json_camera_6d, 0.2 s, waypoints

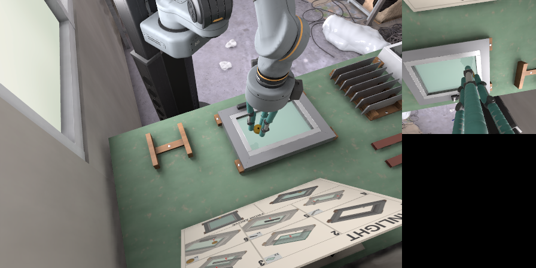R 166 -20 655, 8 51 86, -60 71 -37, 25. Base. Camera 661, -9 -50 -86
{"arm": {"position": [0.166, -0.020, 0.655], "rotation": [0.796, 0.482, -0.366, -0.599, 0.712, -0.365], "gripper": 0.025}, "base": [0.000, 0.000, 0.000]}

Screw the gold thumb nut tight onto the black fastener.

{"arm": {"position": [0.175, -0.057, 0.676], "rotation": [0.933, 0.263, -0.244, -0.349, 0.823, -0.449], "gripper": 0.017}, "base": [0.000, 0.000, 0.000]}
